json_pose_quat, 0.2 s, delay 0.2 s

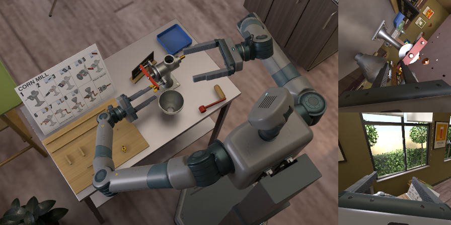R 374 130 681, 28 96 -9, 92 -29 -27, 128. L 583 173 143, 10 -99 0, 70 8 71, 42. Camera -206 607 1920, 34 -23 -91, -50 -86 4
{"right": {"position": [0.374, 0.130, 0.681], "rotation": [0.476, -0.644, -0.359, -0.479], "gripper": 0.128}, "left": {"position": [0.583, 0.173, 0.143], "rotation": [0.667, 0.637, 0.304, -0.236], "gripper": 0.042}}

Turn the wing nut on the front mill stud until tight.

{"left": {"position": [0.585, 0.174, 0.155], "rotation": [0.667, 0.637, 0.305, -0.236]}}
